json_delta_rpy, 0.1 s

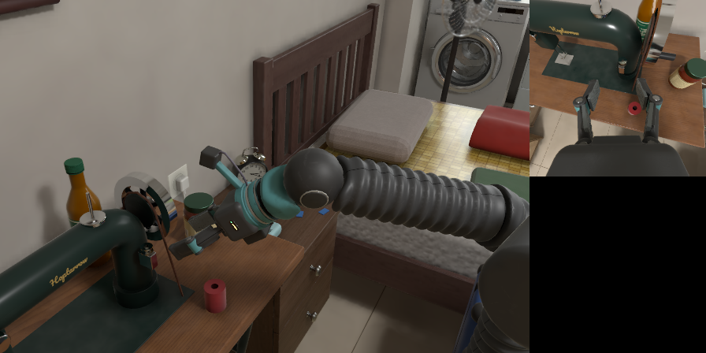R 411 368 191, 67 46 -59, 56 -83 0, 60. Camera -107 652 646, 66 -55 -51, -64 -77 1

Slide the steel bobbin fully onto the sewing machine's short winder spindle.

{"done": true}
